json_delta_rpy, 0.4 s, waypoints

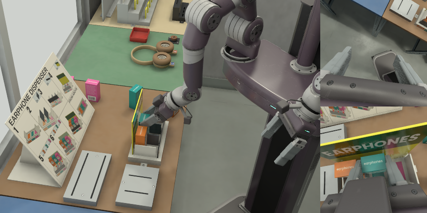R 387 -293 937, 48 -50 -72, -72 -69 0, 51. L 328 204 1164, 38 -21 -90, -48 -88 0, 94. Base. Camera 1106 651 1958, -50 -60 -63, -79 61 5

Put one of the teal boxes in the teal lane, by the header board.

{"right": {"position": {"x": -0.7, "y": -0.5, "z": -6.5}, "rotation": {"roll": 0.1, "pitch": 0.0, "yaw": 0.1}, "grip": 0.59}, "left": {"position": {"x": -0.1, "y": 0.0, "z": 0.0}}}
